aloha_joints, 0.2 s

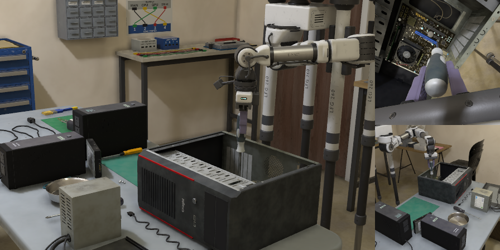R joints -86 101 88 126 81 86 9, 601 145 241, 1 1 -100, -76 -64 -2, 31. Torso joints 676. Base. Camera 1837 1256 731, -64 -71 -28, -75 67 1
[-1.493, 1.760, 1.528, 2.202, 1.409, 1.493, 0.163, 0.28, 0.676, 0.000, 0.000, 0.000]

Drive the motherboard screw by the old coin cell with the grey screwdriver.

[-1.493, 1.800, 1.543, 2.206, 1.380, 1.457, -0.394, 0.20, 0.675, 0.000, 0.000, 0.000]
